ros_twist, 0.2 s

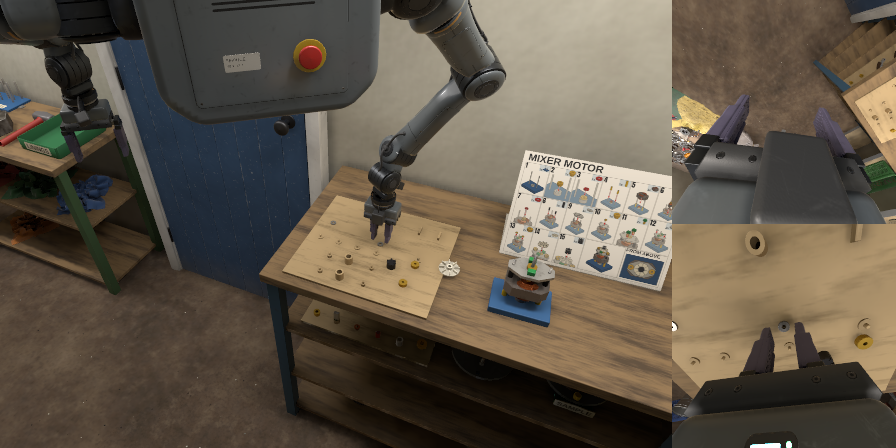R 235 -292 45, 0 0 -100, -60 -80 0, 31. L 318 388 385, 0 0 -100, 0 -100 0, 94. Base. Camera -754 51 995, 74 -16 -66, -22 -98 -1

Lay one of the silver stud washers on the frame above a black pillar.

right_twist: {linear: {x: 0.006, y: 0.001, z: -0.067}, angular: {x: 0.00, y: 0.00, z: 0.00}}
right_gripper: {position: 0.031}
left_twist: {linear: {x: 0.000, y: 0.000, z: 0.000}, angular: {x: 0.00, y: 0.00, z: 0.00}}
left_gripper: {position: 0.094}
cmd_vel: {linear: {x: 0.000, y: 0.000}, angular: {z: 0.00}}
